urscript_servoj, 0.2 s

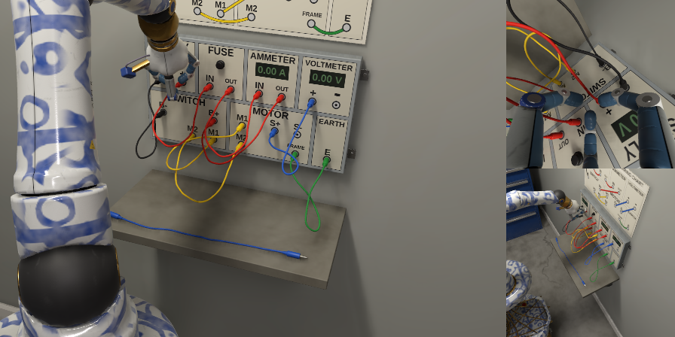R joints -37 22 -29 89 19 36 -23, 654 158 1103, 57 14 -81, 73 36 58, 24, tips 0 -20 132, 17 11 133, -17 9 133. Torso joints 519. Base. Camera -290 -312 1456, 85 25 -47, 30 -95 5
servoj([-0.6470, 0.3923, -0.5087, 1.5587, 0.3392, 0.6275, -0.4017])
rq_move(213)
set_thumb([0.000, -0.020, 0.132])
set_index([0.017, 0.011, 0.133])
set_middle([-0.017, 0.009, 0.133])
set_torso([0.519])
set_base([0.000, 0.000, 0.0000])

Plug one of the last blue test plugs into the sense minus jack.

servoj([-0.7054, 0.3177, -0.5328, 1.6270, 0.2688, 0.6747, -0.3598])
rq_move(215)
set_index([0.016, 0.010, 0.132])
set_base([0.000, 0.000, 0.0001])
